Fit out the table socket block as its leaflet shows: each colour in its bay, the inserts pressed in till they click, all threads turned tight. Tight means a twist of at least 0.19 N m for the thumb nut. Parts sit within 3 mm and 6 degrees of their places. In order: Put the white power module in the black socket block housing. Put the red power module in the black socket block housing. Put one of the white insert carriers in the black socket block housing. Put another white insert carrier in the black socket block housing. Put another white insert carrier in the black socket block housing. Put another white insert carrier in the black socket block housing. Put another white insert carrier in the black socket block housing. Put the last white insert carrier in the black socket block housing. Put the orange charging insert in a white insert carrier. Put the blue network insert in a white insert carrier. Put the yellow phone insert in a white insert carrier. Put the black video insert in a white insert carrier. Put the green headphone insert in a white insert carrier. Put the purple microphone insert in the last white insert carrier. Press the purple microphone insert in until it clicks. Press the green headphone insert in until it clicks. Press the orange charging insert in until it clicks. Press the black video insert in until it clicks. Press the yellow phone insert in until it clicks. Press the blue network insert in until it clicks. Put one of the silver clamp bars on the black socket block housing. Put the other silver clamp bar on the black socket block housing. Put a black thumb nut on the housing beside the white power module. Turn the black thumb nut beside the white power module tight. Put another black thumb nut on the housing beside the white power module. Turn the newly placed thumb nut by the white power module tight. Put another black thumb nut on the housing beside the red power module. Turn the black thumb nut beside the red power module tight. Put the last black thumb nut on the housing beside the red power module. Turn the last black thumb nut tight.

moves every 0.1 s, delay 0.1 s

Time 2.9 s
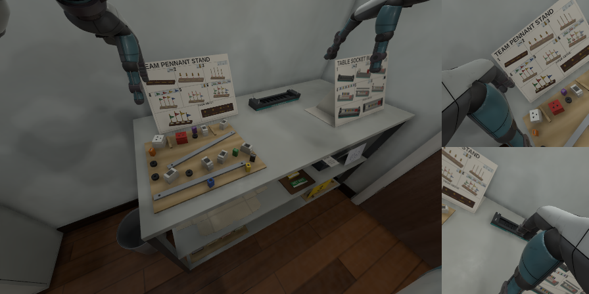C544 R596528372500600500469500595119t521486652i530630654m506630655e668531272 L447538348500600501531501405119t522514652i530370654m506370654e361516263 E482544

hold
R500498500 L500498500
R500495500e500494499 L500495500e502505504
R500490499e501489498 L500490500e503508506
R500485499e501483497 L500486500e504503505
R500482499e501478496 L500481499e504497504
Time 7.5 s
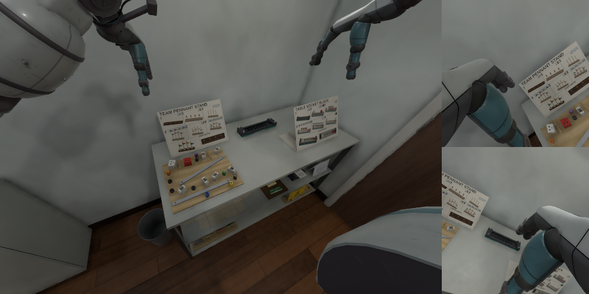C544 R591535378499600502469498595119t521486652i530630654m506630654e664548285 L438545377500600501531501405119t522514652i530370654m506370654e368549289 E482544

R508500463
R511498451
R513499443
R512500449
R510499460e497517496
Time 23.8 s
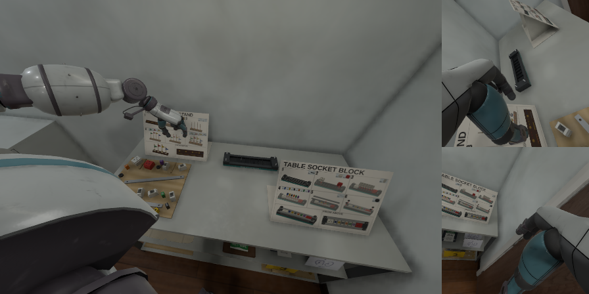C545 R617535179500600500556500583119t521486652i530630654m506630654e583564083 L440618392502599517400501505038t521482654i522403655m508446593e346529306 E534544

L444529505502512501500
L444529505502511501500
L444529505502511501500
L444528505502512500500
L444528505502512500500
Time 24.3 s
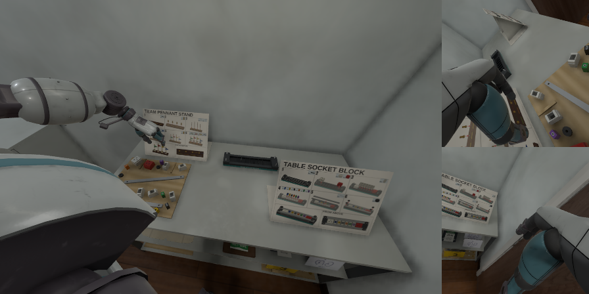C545 R617535179500600500556500583119t521486652i530630654m506630654e583564083 L409634395507598520404501527038t521482654i522403655m508446593e344530303 E534544

L444529505501511501500
L444530505501511501500
L445530505502512501500
L450530505502511501500
L457530504501509501500
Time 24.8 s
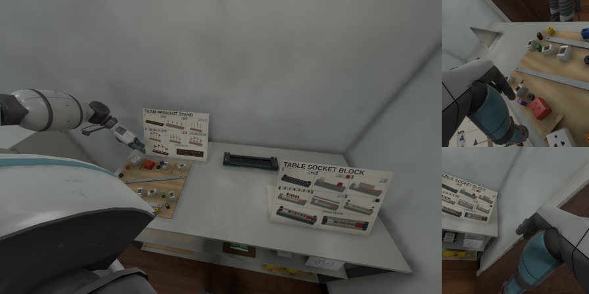C545 R617535179500600500556500583119t521486652i530630654m506630654e583564083 L382648397512597522411501545038t521482654i522403655m508446593e346535308 E534544

L468530503501506501500
L479528502501504501500
L489522501500503501500
L496515500
L499508499
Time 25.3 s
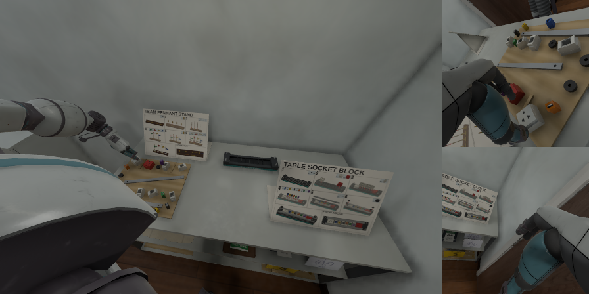C545 R617535179500600500556500583119t521486652i530630654m506630654e583564083 L369662398514597521415501553038t521482654i522403655m508446593e352543317 E534544

hold
hold
hold
hold
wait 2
Le497503496
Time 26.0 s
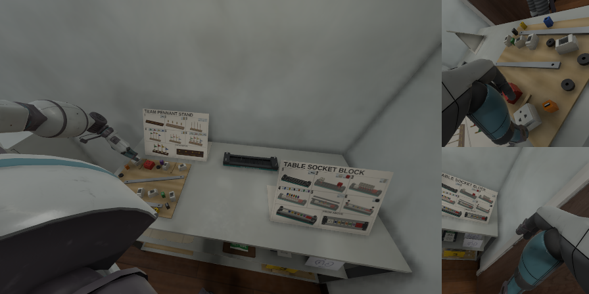C545 R617535179500600500556500583119t521486652i530630654m506630654e583564083 L369663398513597521415500553038t521482654i522403655m508446593e352543317 E534544

hold
hold
Le498504498
hold
L501500501e497504497
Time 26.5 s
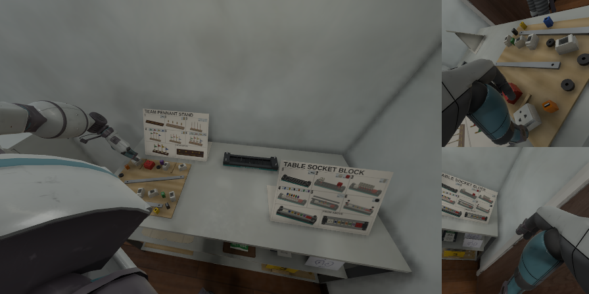C545 R617535179500600500556500583119t521486652i530630654m506630654e583564083 L369663398513597521415500553038t521482654i522403655m508446593e351544316 E534544

Le496504496
hold
hold
L500500500e497504497
Le497505494
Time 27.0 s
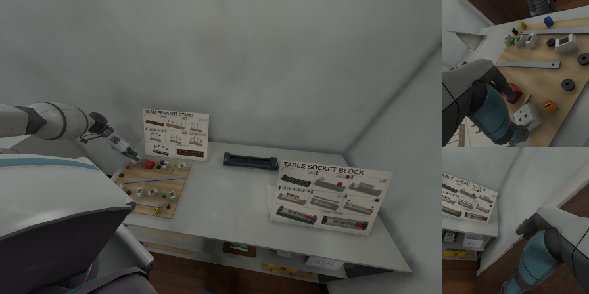C544 R617536179500600500556500583119t521486652i530630654m506630654e583564083 L369663398513597521415500553038t521482654i522403655m508446593e350547315 E534544

Le497505495
Le497504495
Re500500499 Le497507494
hold
Le496509493
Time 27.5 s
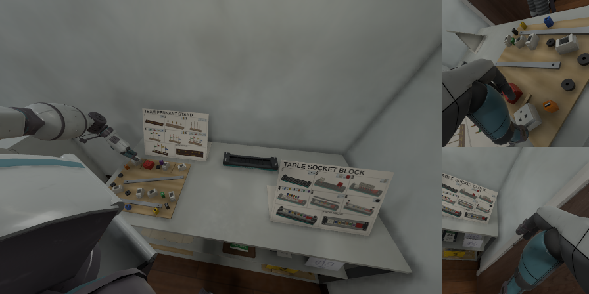C545 R617535179500600500556500583119t521486652i530630654m506630654e583564083 L369662399514597522415500553038t521482654i522403655m508446593e349549313 E534544

Re500499500 Le497509494
L500500500
Le498509493
Re500501500 Le497510493
hold
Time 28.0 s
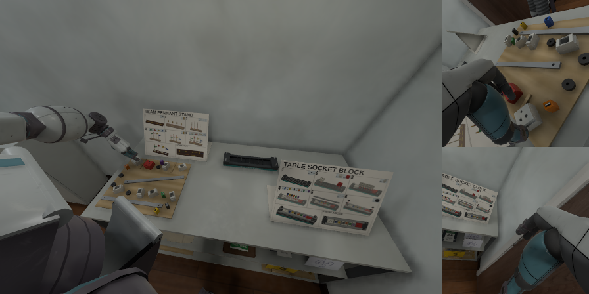C545 R617535179500600500556500583119t521486652i530630654m506630654e583563083 L369663397513597521415500553038t521482654i522403655m508446593e347553310 E534544

Le497507494
Re501500500 Le498512493
Le497517490
Le498515491
Le499513493
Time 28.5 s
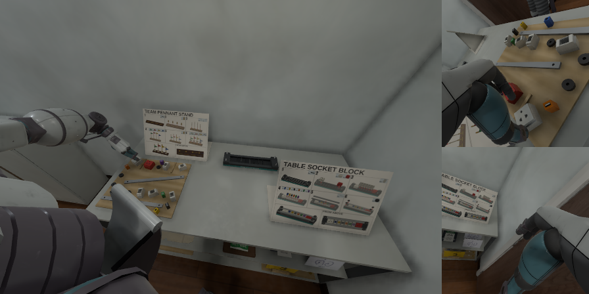C545 R617536179500600500556500583119t521486652i530630654m506630654e583564083 L369663398513597521415500553038t521482654i522403655m508446593e347559307 E534544

hold
hold
hold
hold
hold
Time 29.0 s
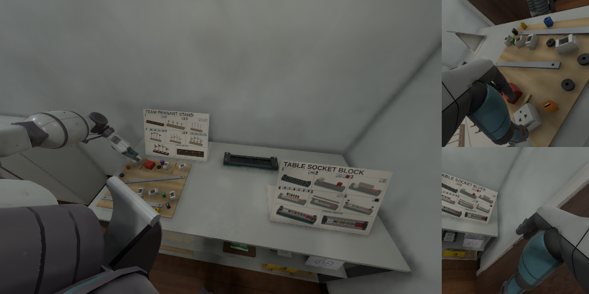C545 R618536180500600500556500583119t521486652i530630654m506630654e584564083 L369664399513597521415500553038t521482654i522403655m508446593e347561307 E534544

L498503503
L499508506
L501514505
L501517502
L499515501501499501500
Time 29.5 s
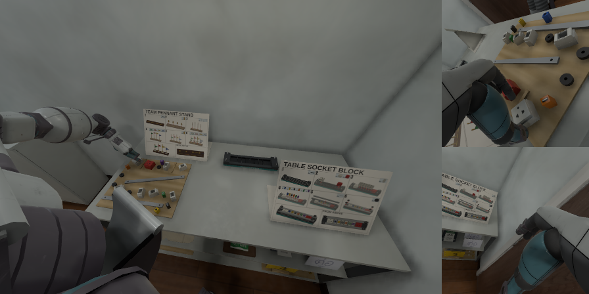C545 R618536180500600500556500583119t521486652i530630654m506630654e583564083 L369669400514597521415500553038t521482654i522403655m508446593e352552318 E534544

L499511500
L500506499
hold
L500500500
hold
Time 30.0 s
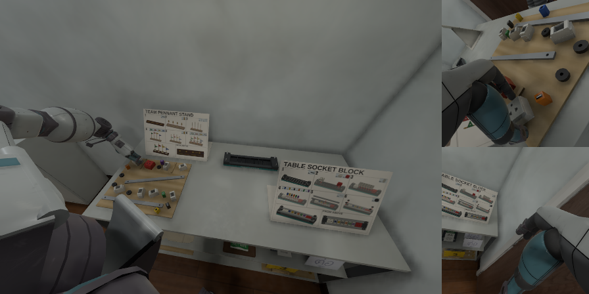C545 R618536180500600500556500583119t521486652i530630654m506630654e584564083 L369672401513597522415499552038t521482654i522403655m508446593e354551321 E534544

Li500501500
Lt500496500i500504500
Lt500495500i500505500
Lt500495500i500505500
Lt500495500i500505500
Lt500496500i501505500
